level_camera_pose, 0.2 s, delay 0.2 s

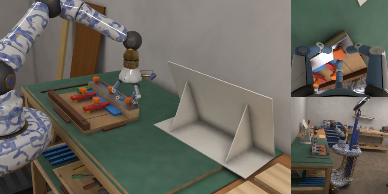R -30 504 1121, 0 100 0, -47 0 -88, 39, tips 0 -28 132, 24 13 131, -23 13 131. Base. Camera 593, 3 39 92, 100 -8 0
R492626530500600500453500412039t500500500i500500500m500500500 B500500500

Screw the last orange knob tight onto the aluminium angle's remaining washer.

R492626530500600500537500407042t500499501i501501501m498501501
